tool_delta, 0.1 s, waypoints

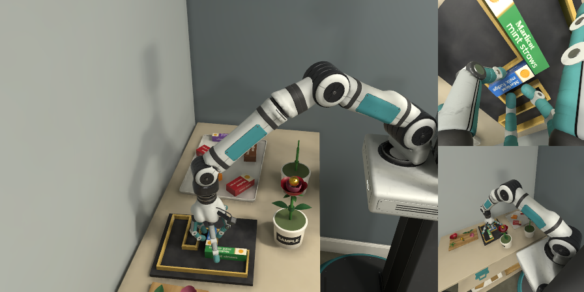R -55 946 876, 3 100 -2, -99 3 13, 35, tips 0 -26 147, 112 -36 130, 15 21 146, -15 21 147, -111 -36 131. Base. Camera 1001, -2 57 82, 100 3 0

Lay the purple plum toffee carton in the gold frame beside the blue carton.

R498501484500500500501t500499500i501499499m501502500r499502500l498499498 B500500501
